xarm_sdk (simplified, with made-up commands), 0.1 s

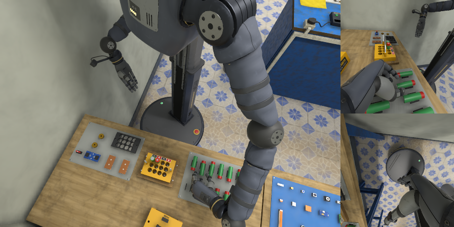R 175 -112 71, 9 92 -37, -8 -36 -93, 96, tips 15 -12 123, 21 106 124, 4 106 125, -13 107 122, -28 104 102. L 262 416 39, -59 -33 -73, -48 88 -1, 15, tips 15 -26 124, 15 -68 126, 6 -43 74, -10 -40 66, -21 -39 59. Base. Camera 424 392 847, -31 -30 -90, -68 73 -1
right.set_servo_cartesian([175.0, -112.2, 70.8, -111.8, 2.6, -6.7])
right.set_gripper_position(850)
right.move_thumb(14.9, -12.0, 123.1)
right.move_index(21.1, 105.7, 124.2)
right.move_middle(3.9, 106.3, 125.3)
right.move_ring(-12.5, 106.7, 121.6)
right.move_little(-28.1, 104.4, 102.2)
left.set_servo_cartesian([261.9, 415.6, 38.7, -179.1, -42.8, -152.0])
left.set_gripper_position(131)
left.move_thumb(15.2, -25.7, 124.4)
left.move_index(14.8, -67.6, 125.7)
left.move_middle(6.4, -43.3, 74.1)
left.move_ring(-10.3, -40.1, 65.8)
left.move_little(-21.5, -39.5, 59.1)
base.move(0.0, 0.0, 0.0)

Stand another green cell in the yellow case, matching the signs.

right.set_servo_cartesian([174.5, -112.4, 70.8, -111.7, 2.6, -6.7])
left.set_servo_cartesian([261.0, 416.0, 34.6, -180.0, -43.0, -151.5])
left.set_gripper_position(128)
left.move_thumb(15.3, -25.5, 124.4)
left.move_index(14.6, -67.1, 125.6)
left.move_middle(6.3, -43.5, 74.4)
left.move_ring(-10.3, -40.0, 65.8)
left.move_little(-21.1, -39.5, 59.2)
